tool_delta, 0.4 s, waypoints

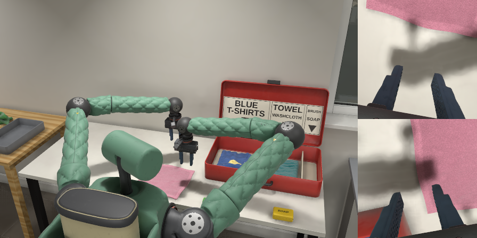R 13 998 1516, 0 100 0, -94 0 33, 40. L -42 989 1745, 1 100 0, -94 0 34, 40. Base. Camera 1146, -1 44 90, 100 3 0

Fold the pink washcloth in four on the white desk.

R589620567500499504500 L561500579500500503500 B500500500
